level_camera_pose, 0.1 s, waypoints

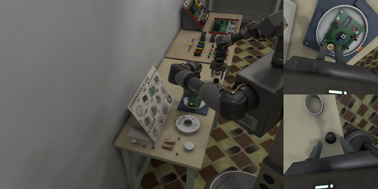R 459 1177 1523, 0 100 0, 88 1 -47, 58. L 234 1188 1268, 0 100 0, 100 0 -5, 26. Base. Camera 1227, -6 65 76, 100 9 0
R615794631500600500588501453058 L558797567500600500600500495026 B500500500

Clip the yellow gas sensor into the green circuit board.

L557791565500600500600500495026
